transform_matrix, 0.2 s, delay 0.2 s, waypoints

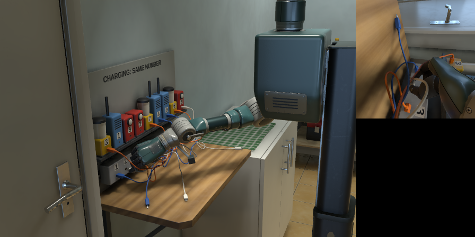R 562 8 65, 76 -1 -65, 9 99 8, 4, tips 14 33 124, 17 60 126, 7 45 63, -10 43 56, -22 42 51. Base. Camera -146 1043 625, 43 -85 -29, -90 -44 -3
matrix: -0.641 0.086 0.763 0.562 0.119 0.993 -0.012 0.008 -0.758 0.083 -0.647 0.065; gripper: 0.004; thumb: 0.014 0.033 0.124; index: 0.017 0.060 0.126; middle: 0.007 0.045 0.063; ring: -0.010 0.043 0.056; little: -0.022 0.042 0.051
base: 0.000 0.000 0.000

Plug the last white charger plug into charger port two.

matrix: -0.638 0.086 0.765 0.563 0.117 0.993 -0.015 0.006 -0.761 0.080 -0.644 0.065; gripper: 0.000; thumb: 0.016 0.047 0.120; index: 0.018 0.046 0.121; middle: 0.007 0.044 0.063; ring: -0.011 0.042 0.056; little: -0.021 0.041 0.052
